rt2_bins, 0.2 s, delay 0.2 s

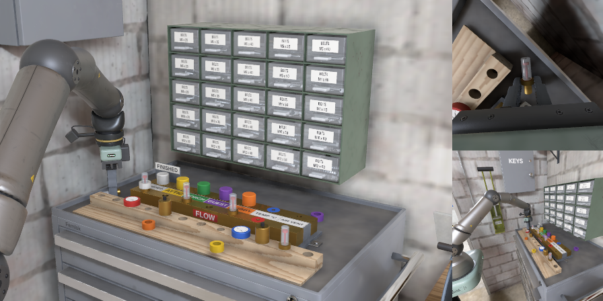R 610 285 10, 0 0 -100, 68 73 0, 22. Camera -329 -656 493, 81 52 -28, 54 -84 0

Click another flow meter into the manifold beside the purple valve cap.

0 125 119 143 128 128 121 211
